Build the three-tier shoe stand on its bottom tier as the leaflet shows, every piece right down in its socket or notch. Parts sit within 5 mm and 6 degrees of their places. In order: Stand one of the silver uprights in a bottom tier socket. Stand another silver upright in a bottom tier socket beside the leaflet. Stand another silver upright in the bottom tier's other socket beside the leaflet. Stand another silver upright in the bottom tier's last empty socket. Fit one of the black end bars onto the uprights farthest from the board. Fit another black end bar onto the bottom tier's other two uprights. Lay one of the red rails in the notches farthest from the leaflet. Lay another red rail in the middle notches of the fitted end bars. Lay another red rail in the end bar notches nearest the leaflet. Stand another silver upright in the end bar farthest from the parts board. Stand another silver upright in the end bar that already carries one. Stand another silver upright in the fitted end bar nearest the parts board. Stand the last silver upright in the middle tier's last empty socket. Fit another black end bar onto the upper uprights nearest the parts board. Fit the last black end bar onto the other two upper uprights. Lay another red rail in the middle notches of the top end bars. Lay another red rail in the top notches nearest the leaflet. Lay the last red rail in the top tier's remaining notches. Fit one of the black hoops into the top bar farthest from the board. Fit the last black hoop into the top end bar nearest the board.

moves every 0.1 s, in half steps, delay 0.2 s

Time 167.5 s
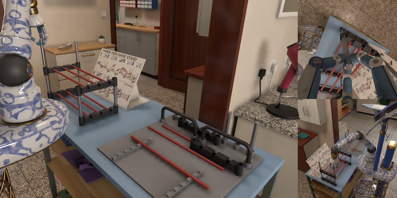C523 R353554568507599509574488567009t500487645i512507645m490506645e381488488

R500510500
R500510500
R500512500
R500512500
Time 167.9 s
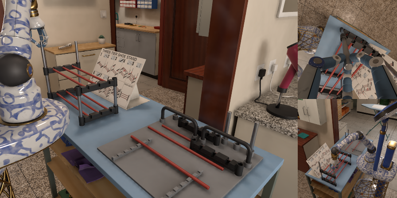C523 R353557568508599509574488567009t500487645i512506645m490506645e382488488

R500512500
R500510500
R502510499
R502508499
